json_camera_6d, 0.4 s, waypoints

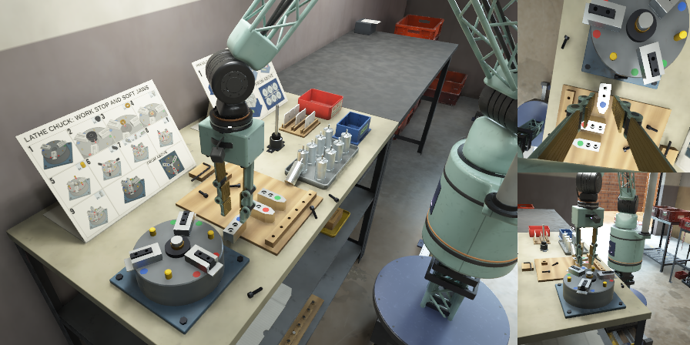R -58 89 917, 0 81 58, -88 -28 38, 42. Base. Camera 701, 1 -81 -58
{"arm": {"position": [-0.058, 0.089, 0.917], "rotation": [-0.473, 0.510, -0.718, -0.881, -0.278, 0.383], "gripper": 0.042}, "base": [0.000, 0.000, 0.000]}

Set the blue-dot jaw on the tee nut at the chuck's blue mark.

{"arm": {"position": [-0.059, 0.120, 0.939], "rotation": [-0.473, 0.511, -0.718, -0.881, -0.278, 0.383], "gripper": 0.042}, "base": [0.000, 0.000, 0.000]}
